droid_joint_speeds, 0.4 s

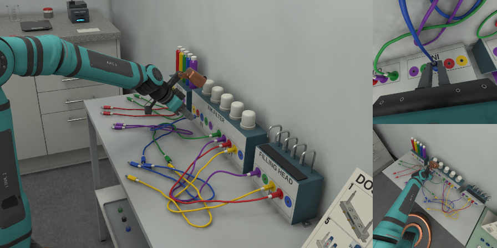R joints -32 -2 118 -40 29 58, 671 298 77, 70 7 -71, -8 100 2, 13. Camera 240 -906 710, 29 84 -46, 95 -32 2

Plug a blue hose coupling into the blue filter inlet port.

[0.08, 0.04, -0.03, 0.22, -0.15, -0.13, 1.00]
